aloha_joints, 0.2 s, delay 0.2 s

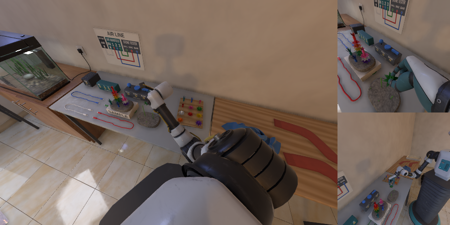R joints 15 13 110 9 -79 48, 539 -280 183, 27 38 -89, 82 -57 1, 1, tips 15 35 124, 16 57 125, 6 44 68, -10 41 60, -22 40 54. Torso joints 408. Base. Head -40 51. Camera 54 -53 705, 48 -40 -78, -64 -77 0
[0.268, 0.234, 1.920, 0.159, -1.384, 0.844, 0.01, 0.015, 0.035, 0.124, 0.016, 0.057, 0.125, 0.006, 0.044, 0.068, -0.010, 0.041, 0.060, -0.022, 0.040, 0.054, 0.408, 0.000, 0.000, 0.000, -0.691, 0.884]

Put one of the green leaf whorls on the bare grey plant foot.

[0.291, 0.187, 1.898, 0.119, -1.387, 0.823, 0.00, 0.016, 0.038, 0.124, 0.017, 0.053, 0.124, 0.006, 0.044, 0.067, -0.010, 0.042, 0.060, -0.021, 0.040, 0.054, 0.408, 0.000, 0.000, 0.000, -0.691, 0.883]
